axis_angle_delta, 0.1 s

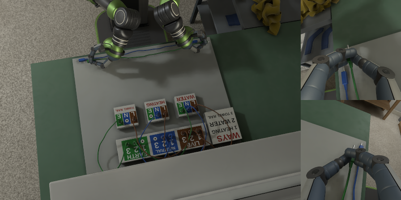R 425 -222 57, 0 -81 -59, -91 -24 33, 0, tips 0 -7 144, 12 -2 142, -12 12 147. L 426 252 56, -1 81 -59, 92 -23 -33, 0, tips 0 7 144, 12 2 142, -12 -12 147. Base. Camera 899 -114 992, -27 9 -96, 20 98 4

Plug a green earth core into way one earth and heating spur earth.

right position: 0.0 0.0 0.1; rotation: -0.82 -0.02 -0.57 0.1; thumb: 0.0 1.1 -0.5; index: 0.0 -0.4 -0.2; middle: 0.0 -1.8 -0.8
left position: 0.0 0.0 0.2; rotation: 0.70 0.41 0.59 0.1; gripper: 0.1; thumb: 0.0 -1.2 -0.5; index: 0.0 0.4 -0.2; middle: 0.0 1.9 -0.9
base: 0.0 0.0 0.0
